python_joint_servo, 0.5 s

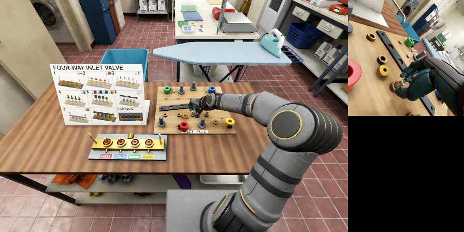R joints 43 30 50 111 -6 10 -27, 545 61 906, 10 5 -99, 89 44 11, 22, tips 13 22 104, 20 57 105, 5 57 105. Torso joints 512. Base. Camera 17 159 1480, 65 1 -76, 1 -100 0
arm.servo_j([0.758, 0.522, 0.865, 1.939, -0.105, 0.174, -0.463])
arm.gripper.move(0.022)
arm.move_thumb(0.013, 0.022, 0.104)
arm.move_index(0.020, 0.057, 0.105)
arm.move_middle(0.005, 0.057, 0.105)
torso.move(0.512)
base.move(0.000, 0.000, 0.000)

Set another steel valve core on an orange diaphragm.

arm.servo_j([0.752, 0.523, 0.860, 1.940, -0.107, 0.169, -0.461])
arm.gripper.move(0.021)
arm.move_thumb(0.013, 0.023, 0.104)
arm.move_index(0.020, 0.055, 0.105)
arm.move_middle(0.005, 0.055, 0.105)
